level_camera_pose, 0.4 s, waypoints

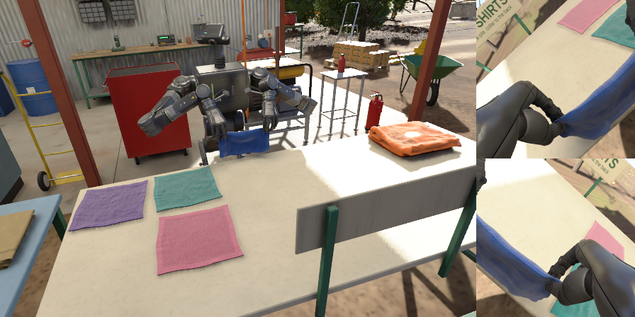R -108 563 1254, 6 100 6, 46 2 -89, 1, tips 16 36 125, 22 52 126, 9 52 126, -12 47 122, -28 49 110. L 99 564 1310, -8 100 2, -6 -2 100, 1, tips 16 -36 125, 22 -52 126, 8 -52 126, -12 -47 122, -28 -49 109. Base. Camera 1516, -3 48 88, 100 6 0
R473641563506600506546502411001t500500500i500500500m500500500r500500500l500500500 L525641578492600502494498600001t500500500i500500500m500500500r500500500l500500500 B500500500

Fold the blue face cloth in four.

R468644569505599509546506411000t505544474i497475487m496487493 L520644583491599506494494600000t506453473i496527486m497514493
